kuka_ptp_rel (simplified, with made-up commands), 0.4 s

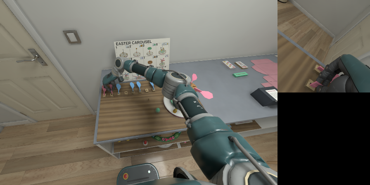R joints 72 10 -82 54 103 -60 -56, 613 108 68, 0 0 -100, -1 100 0, 0, tips 15 39 125, 24 54 126, 6 55 126, -10 40 63, -21 39 57. Torso joints 754. Base. Camera 130 -12 618, 61 -9 -79, -15 -99 0

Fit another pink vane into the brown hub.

PTP_REL {A1 1.51, A2 13.30, A3 2.72, A4 12.19, A5 4.69, A6 -8.59, A7 -8.08}
GRIP(0.0)
SET_thumb({thumb_x 0.0, thumb_y 1.0, thumb_z -0.3})
SET_index({index_x -0.2, index_y -1.4, index_z -0.2})
SET_middle({middle_x 0.0, middle_y -1.2, middle_z -0.3})
SET_ring({ring_x 0.0, ring_y 0.1, ring_z -3.0})
SET_little({little_x -0.3, little_y 0.1, little_z -2.8})
